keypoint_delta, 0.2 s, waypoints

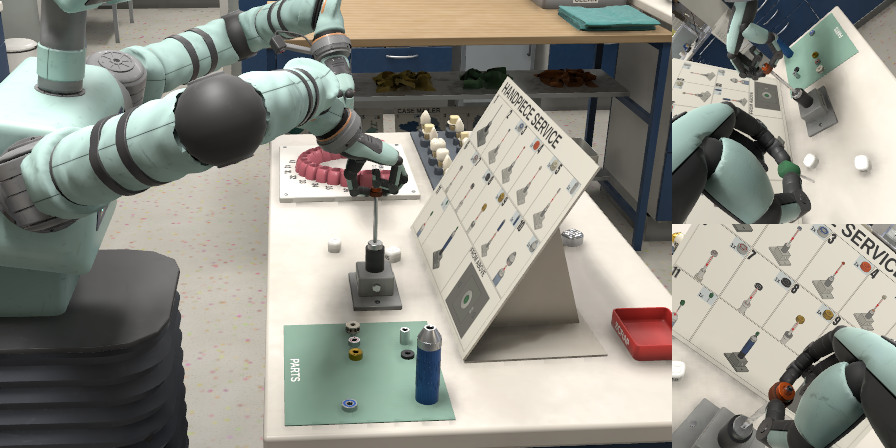R 57 491 1206, 1 98 21, 100 -2 6, 8, tips 14 25 90, 15 52 92, 6 38 54. L 2 457 1411, 0 100 0, -40 0 92, 4, tips 15 -27 90, 16 -48 92, 5 -38 54. Base. Camera 642, 0 40 91, 100 0 0

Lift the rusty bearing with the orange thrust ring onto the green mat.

R500481501507501499492501498t500502499i501496498m500500501 L500500500502500496499500505t500497499i500504498m500500500 B500500500
